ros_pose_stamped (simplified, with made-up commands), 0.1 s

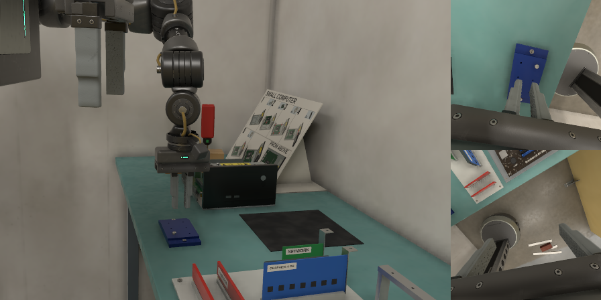R 425 -469 360, 0 0 -100, 0 -100 0, 110. L 486 -9 76, 0 0 -100, -97 -25 0, 15. Base. Camera 539 -981 411, 4 98 -21, 100 -3 4
right_pose: {position: {x: 0.4250, y: -0.4690, z: 0.3604}, orientation: {x: -1.000, y: 0.000, z: 0.000, w: 0.000}}
right_gripper: {position: 0.1100}
left_pose: {position: {x: 0.4857, y: -0.0094, z: 0.0765}, orientation: {x: 0.791, y: -0.612, z: -0.001, w: 0.002}}
left_gripper: {position: 0.0154}
base: {forward: 0.0000, left: 0.0000, turn_left: 0.000}

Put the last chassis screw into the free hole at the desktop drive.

right_pose: {position: {x: 0.4251, y: -0.4687, z: 0.3605}, orientation: {x: -1.000, y: 0.000, z: 0.000, w: 0.000}}
left_pose: {position: {x: 0.4754, y: -0.0341, z: 0.0630}, orientation: {x: 0.790, y: -0.613, z: 0.002, w: 0.001}}
base: {forward: 0.0001, left: 0.0000, turn_left: 0.000}
